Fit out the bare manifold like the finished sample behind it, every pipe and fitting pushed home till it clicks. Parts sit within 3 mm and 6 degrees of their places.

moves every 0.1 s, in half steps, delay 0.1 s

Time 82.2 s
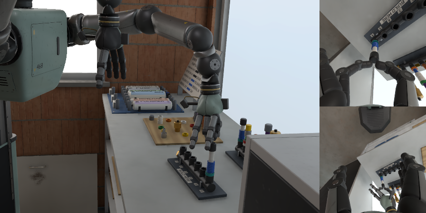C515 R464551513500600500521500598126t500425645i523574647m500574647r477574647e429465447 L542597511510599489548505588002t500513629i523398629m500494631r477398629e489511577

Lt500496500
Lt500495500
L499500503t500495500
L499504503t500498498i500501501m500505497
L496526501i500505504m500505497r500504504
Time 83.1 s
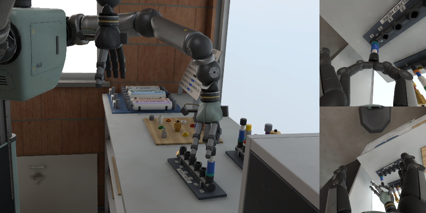C515 R463551514500600500521500598126t500425645i523574647m500574647r477574647e429465447 L543603511511599488548505588000t500508625i523403634m500496627r477402633e490515576

Lt500480487i500507505m500532473r500506505
L497540503503500501500t500480488
Lr500507504
Li500504502r500504503
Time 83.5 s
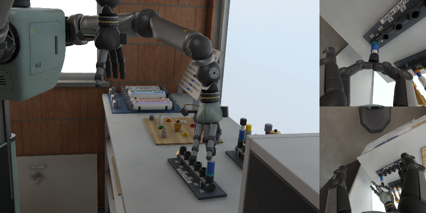C515 R463551514500600500521500598126t500425645i523574647m500574647r477574647e429465447 L543603511511599489548505588000t500507624i523411640m500495626r477408638e490515575

L497542503i500504502r500504502
Li500505503r500505503
L497544503i500505503r500502501
Lr500503502
hold
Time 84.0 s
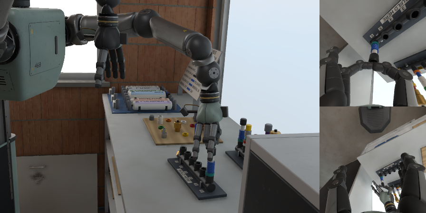C515 R463551514500600500521500598126t500425645i523574647m500574647r477574647e429465447 L543603511511599489548505588000t500507624i523418644m500495626r477415642e490515575

hold
L496518501t500483490i500498499m500530478r500499499
L497494503t500495498i500490494m500514492r500492495
L497478503t500509502i500484490m500493501r500484488
L497464509t500514503m500484502r500485489
